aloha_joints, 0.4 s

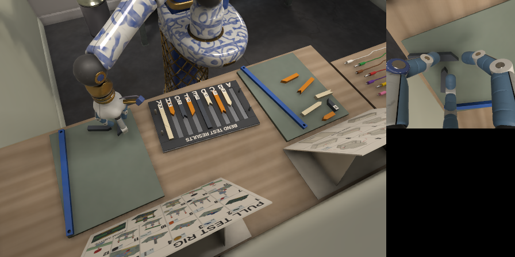R joints 48 49 -16 67 13 68 -14, 375 -477 79, -3 4 -100, 65 -76 -4, 38, tips 0 -27 146, 24 13 147, -23 14 147. Torso joints 557. Base. Camera 839 -447 751, -44 23 -87, 43 90 3
[0.835, 0.854, -0.276, 1.175, 0.220, 1.186, -0.246, 0.27, 0.000, -0.027, 0.146, 0.024, 0.013, 0.147, -0.023, 0.014, 0.147, 0.557, 0.000, 0.000, 0.000]

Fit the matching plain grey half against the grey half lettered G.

[1.010, 1.011, -0.192, 0.908, 0.149, 1.260, -0.711, 0.27, 0.000, -0.027, 0.146, 0.024, 0.014, 0.147, -0.023, 0.014, 0.147, 0.557, 0.000, 0.000, 0.000]
